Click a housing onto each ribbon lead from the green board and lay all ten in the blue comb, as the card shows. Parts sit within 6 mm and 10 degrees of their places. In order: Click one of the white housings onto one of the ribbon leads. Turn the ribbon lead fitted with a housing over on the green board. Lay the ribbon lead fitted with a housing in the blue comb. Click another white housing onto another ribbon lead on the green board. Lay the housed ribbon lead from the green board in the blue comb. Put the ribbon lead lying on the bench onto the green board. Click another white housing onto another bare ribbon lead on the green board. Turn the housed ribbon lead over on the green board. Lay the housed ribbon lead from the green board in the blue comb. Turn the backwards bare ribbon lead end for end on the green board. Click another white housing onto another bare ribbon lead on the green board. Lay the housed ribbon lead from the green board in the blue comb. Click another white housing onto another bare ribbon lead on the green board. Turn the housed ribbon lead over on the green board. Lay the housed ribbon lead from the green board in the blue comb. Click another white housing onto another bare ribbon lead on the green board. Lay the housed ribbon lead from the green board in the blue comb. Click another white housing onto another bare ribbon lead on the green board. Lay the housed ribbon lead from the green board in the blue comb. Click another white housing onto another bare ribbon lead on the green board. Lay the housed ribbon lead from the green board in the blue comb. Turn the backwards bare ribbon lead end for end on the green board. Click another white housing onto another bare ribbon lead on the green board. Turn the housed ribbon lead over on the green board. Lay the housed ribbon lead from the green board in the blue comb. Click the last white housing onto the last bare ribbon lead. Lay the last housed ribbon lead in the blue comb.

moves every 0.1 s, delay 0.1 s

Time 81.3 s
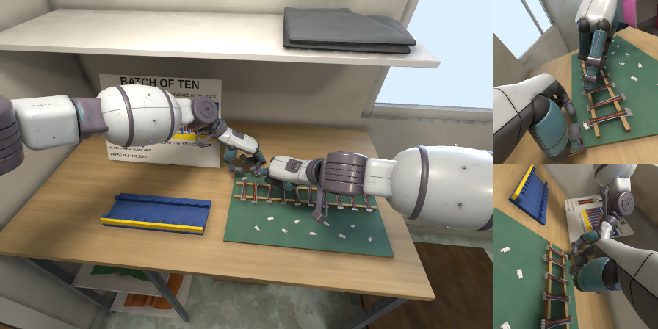C544 R523634367507590543416482551000t544596617i541636650m507549580e642562284 L494646386508599489402506483008t524462633i526421636m509446593e387551320 E500546

L497502493503490500500e489482496
L498502492503490500500e492480498
L499502494503492500500
L499503495502494500500
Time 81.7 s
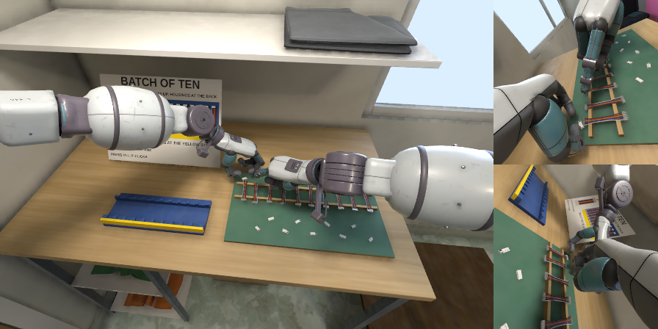C544 R523634367507590543416483551000t544596617i541636650m507549580e642562284 L493647384509599494405507469009t524463633i526421636m509446593e384544319 E500546

R500500500 L499501498
L499501499500499500500
hold
hold
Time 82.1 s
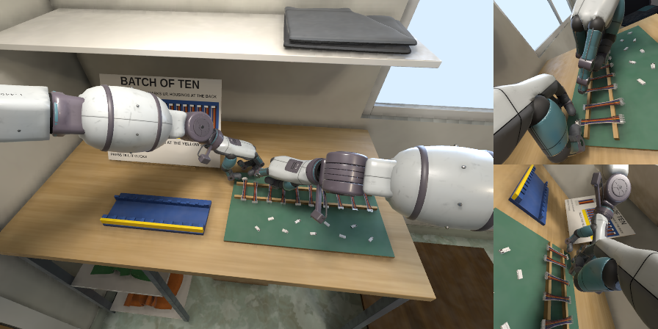C544 R523634367507590543416483551000t544596617i541636650m507549580e643562284 L493648383509599496406507466009t524463633i526421636m509446593e383542319 E500546

hold
hold
L500500500
L500499499
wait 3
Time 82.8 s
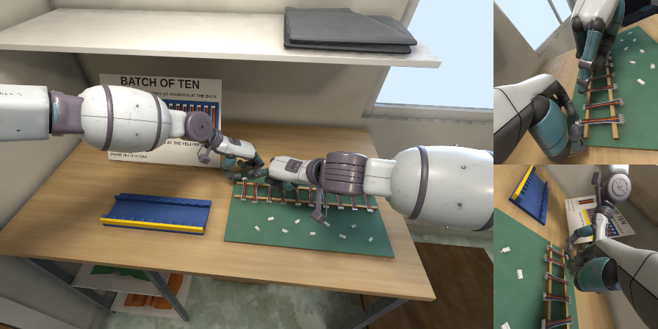C544 R523634367507590543416483551000t544596617i541636650m507549580e642562284 L493647383509599496406507466009t524463633i526421636m509446593e383542319 E500546

L501503501500499501500
L502506502
L502507502
L501508501
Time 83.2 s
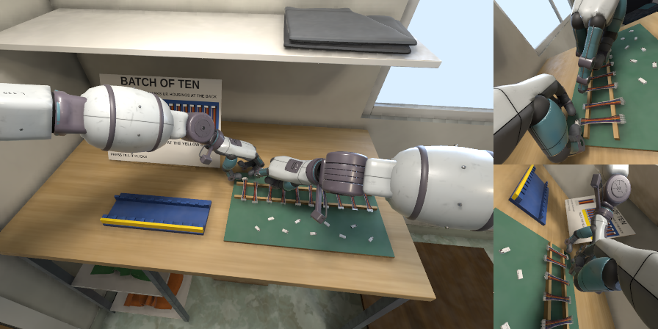C544 R523634367507590543416483551000t544596617i541636650m507549580e642562284 L493649383508600496407506465009t524463633i526421636m509446593e384542320 E500546

L501506501
L501504500
hold
L500501499
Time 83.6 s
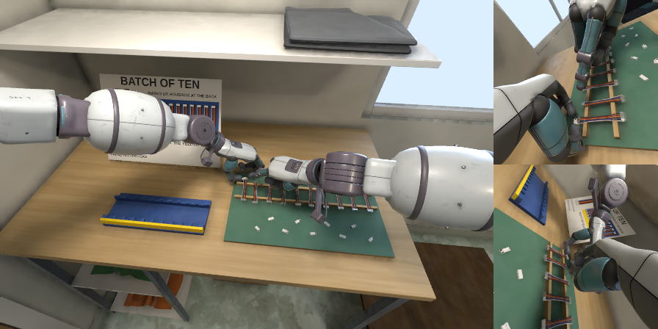C544 R523634367508590543416483551000t544596617i541636650m507549580e643562284 L493651383508600496407506465009t524463633i526421636m509446593e385544320 E500546

hold
hold
Lt500498500i500502500
L500500501499501499500t500495500i500505500
